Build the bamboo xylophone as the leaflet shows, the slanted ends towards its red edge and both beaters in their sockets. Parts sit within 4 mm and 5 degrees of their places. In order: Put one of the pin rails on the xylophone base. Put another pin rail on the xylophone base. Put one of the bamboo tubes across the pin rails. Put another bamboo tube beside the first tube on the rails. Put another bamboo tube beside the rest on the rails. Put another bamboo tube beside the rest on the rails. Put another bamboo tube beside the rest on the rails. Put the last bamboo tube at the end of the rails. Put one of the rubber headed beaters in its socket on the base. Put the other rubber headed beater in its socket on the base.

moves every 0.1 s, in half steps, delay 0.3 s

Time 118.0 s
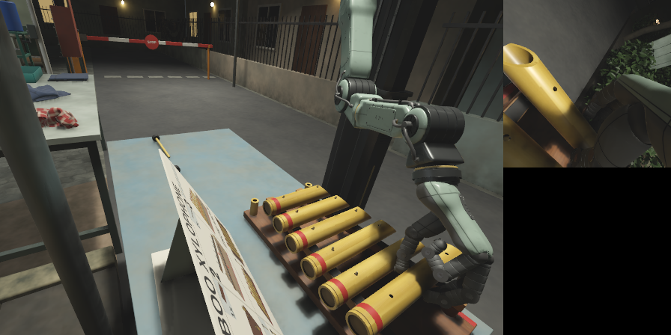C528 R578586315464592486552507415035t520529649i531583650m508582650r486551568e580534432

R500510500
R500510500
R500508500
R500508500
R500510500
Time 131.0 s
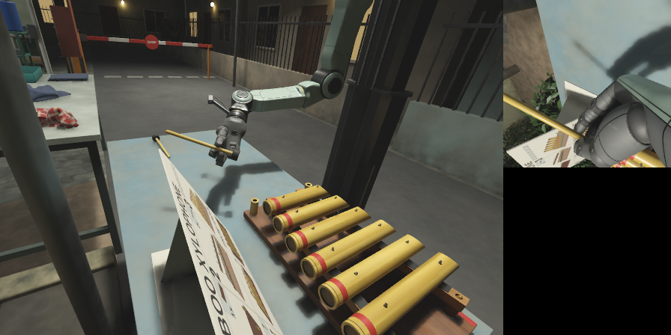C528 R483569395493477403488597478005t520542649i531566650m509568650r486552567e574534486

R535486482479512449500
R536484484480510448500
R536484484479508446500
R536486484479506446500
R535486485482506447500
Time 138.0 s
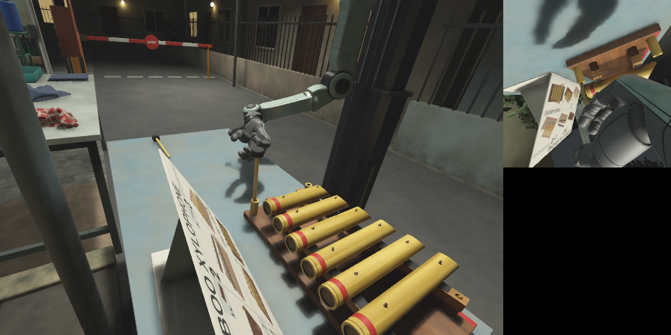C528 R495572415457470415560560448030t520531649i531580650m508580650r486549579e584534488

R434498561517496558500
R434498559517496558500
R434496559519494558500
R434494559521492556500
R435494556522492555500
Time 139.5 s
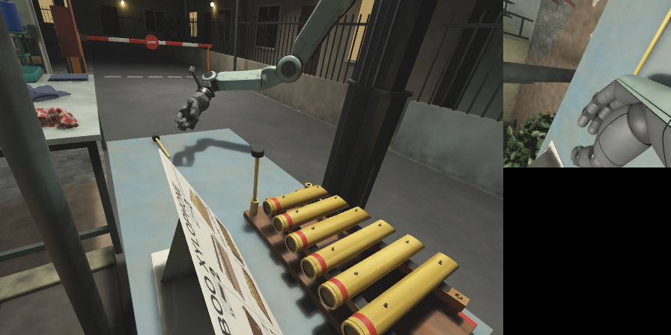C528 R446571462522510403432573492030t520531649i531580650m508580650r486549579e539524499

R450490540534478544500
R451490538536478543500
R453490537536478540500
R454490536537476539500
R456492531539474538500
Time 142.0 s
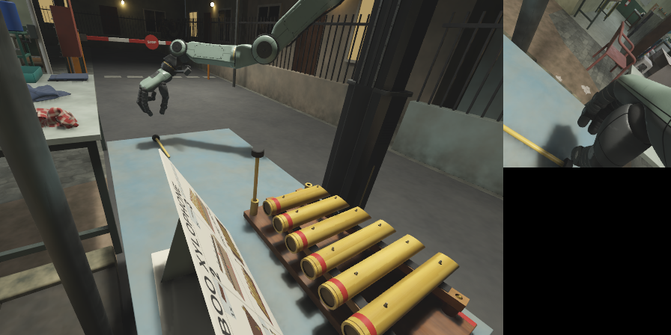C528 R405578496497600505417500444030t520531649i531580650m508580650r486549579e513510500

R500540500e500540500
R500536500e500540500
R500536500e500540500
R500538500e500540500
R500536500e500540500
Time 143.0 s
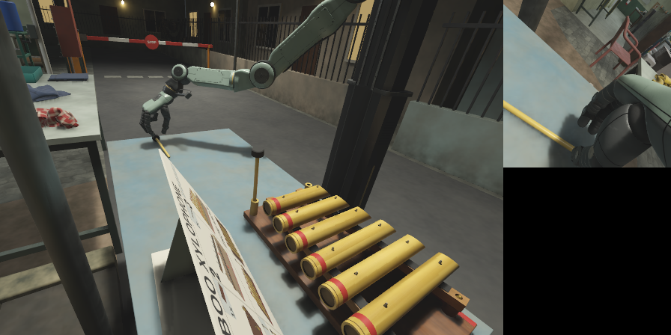C528 R405600496497600505417500444030t520531649i531580650m508580650r486549579e513532500

hold
R500522500t500503500i500497500m500498500
R500540500t500506499i500498500
R500546500t500503500
R499540501m500499500
R500532500
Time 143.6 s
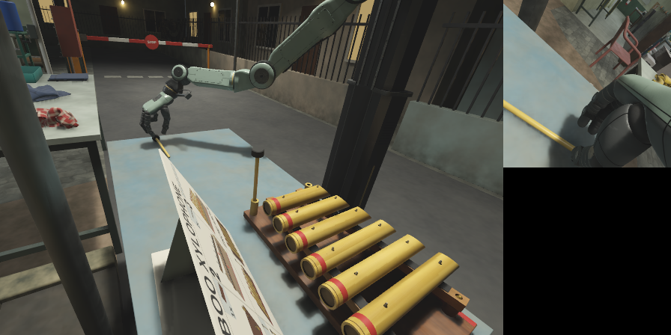C528 R405601496497600505417500444029t520532649i531580650m508580650r486549579e513533500

R501522501t500499500
hold
R500502500
hold
hold
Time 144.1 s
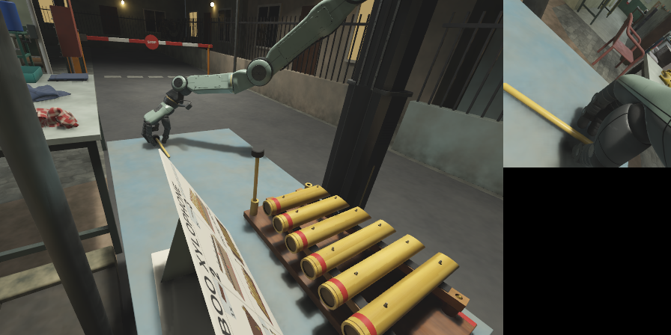C528 R405611496497600505417500444024t520535649i531578650m508578650r486549579e511530500

Rt500503500i500498500m500498500
Rt500506500i500495500m500495500
Ri500495500m500495500
Rt500505500i500494500m500495500
Rt500505500i500494500m500495500
Rt500505500i500494500m500495500
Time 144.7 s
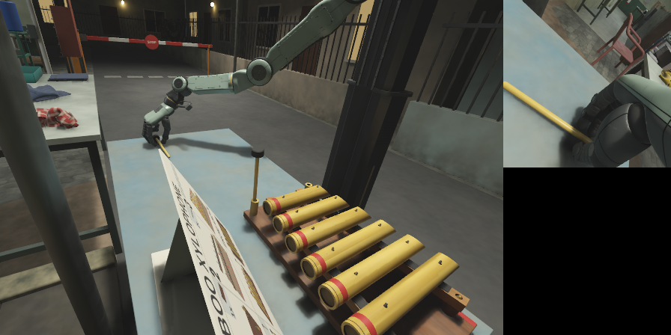C528 R405612496497600505417500444017t520538649i531575650m508574650r486549579e511530500

Rt500505500i500494500m500494500
Rt500502499i500498499m500499499
Rt500507497i499497498m500498498r500500499
Rt501511496i499496498m500497497r500500496
Rt501512497m500495498
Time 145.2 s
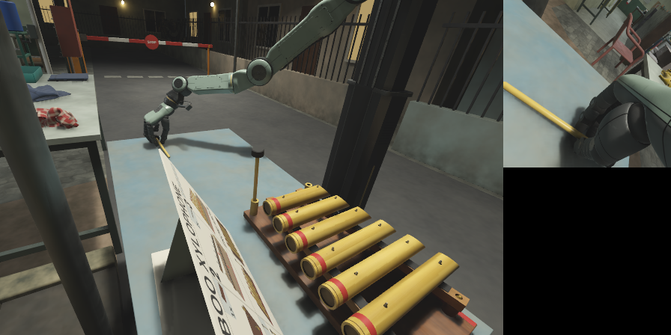C528 R405611496497600505417500444007t520542650i531568651m508568651r486549579e511530500

Rt501510497r500500497
Ri499495498m499495498r500500497
Rr500500497
Rr500501497
R500496500r500501497
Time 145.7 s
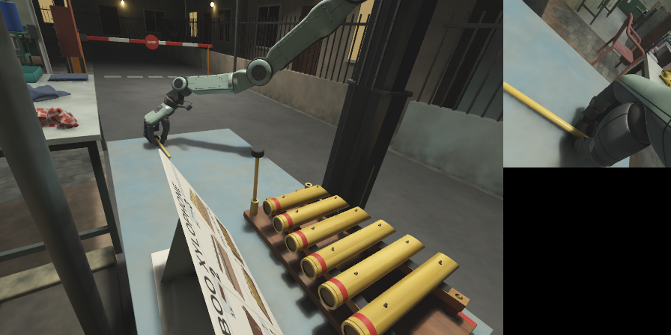C528 R405612496497600505417500444006t520544649i531569650m509569650r486549575e511530500

R500478500
R503460497r500501497
R516460488503500500500
R534468478508500500500
R546472470514500501500r500501498
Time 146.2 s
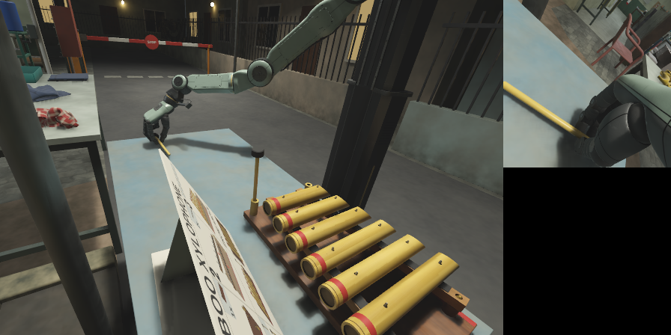C528 R405608496496600505417500444005t520544649i531568650m508569650r486550570e511531500

R552474465517500501500
R557476462517500501500
R566476457518500502500
R575474452521500503500
R584472447522498504500
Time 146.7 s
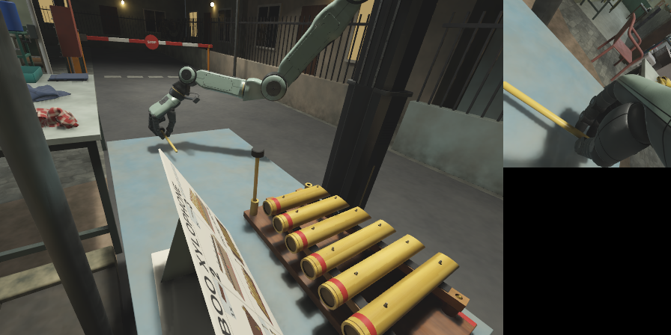C528 R416599489495599516417505444005t520544649i531568650m508569650r486551567e525542494

R591470440525498507500
R599470436528498507500
R601470436528496507500
R601470436526494509500
R600472438526492511500
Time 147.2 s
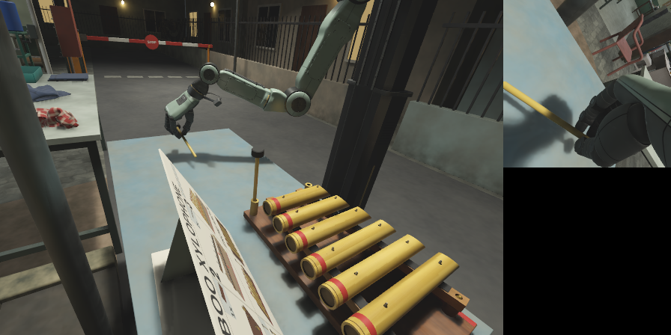C528 R438591476489592536417511445005t520544649i531568650m508569650r486551567e547553485

R596474439526492511500
R591476443523492511500
R587476447521490511500
R582478451521490511500
R578480452519488512500
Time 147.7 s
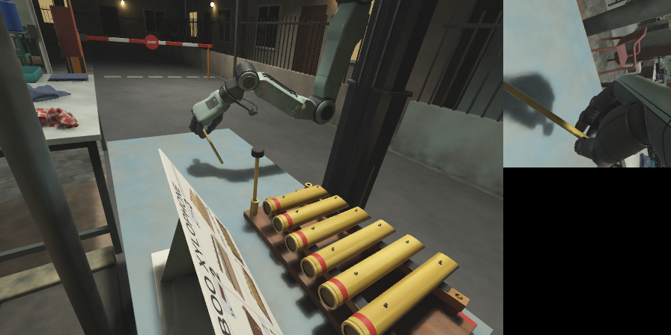C528 R465582460476579557419516444005t520544649i531568650m508569650r486551567e571558483

R576480453516488512500
R573480456515488514500
R572482457515486514500
R572482457515484514500
R573482459513484515500
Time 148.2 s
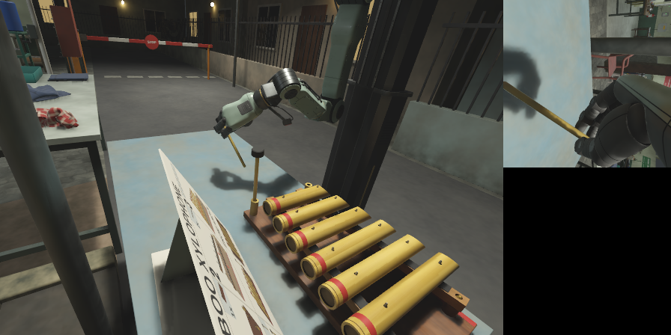C528 R486575447460564565423515438005t520544649i531568650m508569650r486551567e583559490

R570482459513484515500
R572484460515482516500
R573484459510480518500
R572482460510480518500
R572482460510480518500
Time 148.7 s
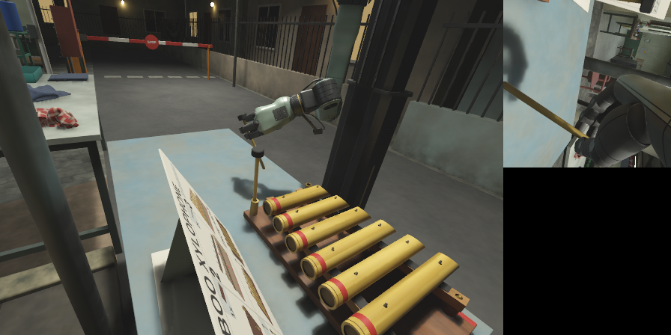C528 R505569436441548565431513429005t520544649i531568650m508569650r486551567e585558499

R573484459509476519500
R573484459507476520500
R577484458506474522500
R582484456507472523500
R585488454506470524500
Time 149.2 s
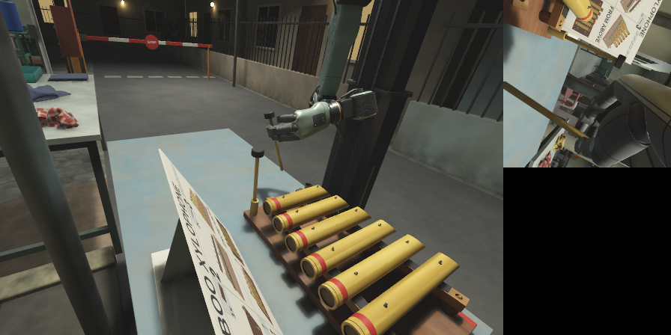C528 R524563425421530554446507416005t520544649i531568650m508569650r486551567e580557503

R588494451503468527500
R589502453501468528500
R567516464500474521500
R541526477499484511500
R519518488501492504500
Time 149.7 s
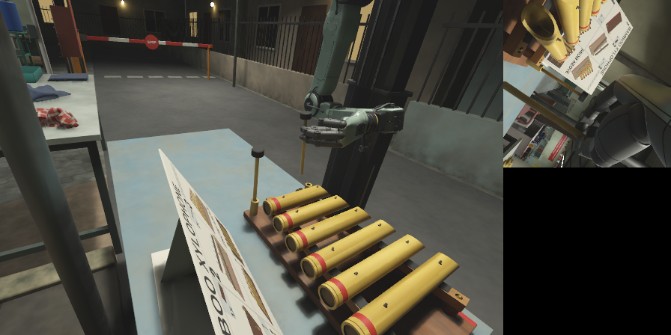C528 R547558412405508530470500405005t520544649i531568650m508569650r486551567e575558502

hold
hold
hold
R500502500
R500506500500500503500
R499508499
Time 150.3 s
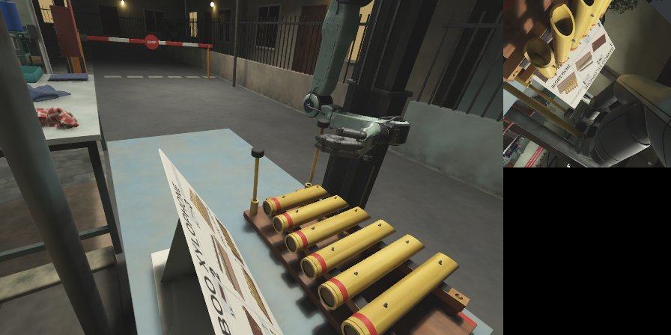C528 R555561407402500519481498402005t520544649i531568650m508569650r486551567e573558500

R499510499501500501500
R500510500
R500510500
R500508500
R500508500
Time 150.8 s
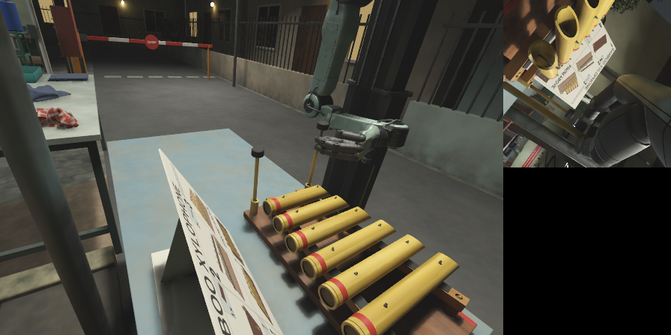C528 R554563407402499519481499402005t520544649i531568650m508569650r486551567e573558500

R500508500
hold
R500502500
hold
hold
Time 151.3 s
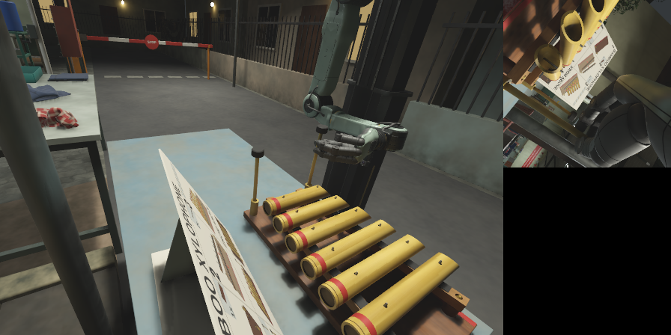C528 R554565407402499519481499402005t520544649i531568650m508569650r486551567e573558500

R500512497
R499526496499500501500
R499534496
R500534497
R499530499t502510497i498495498
R500522500
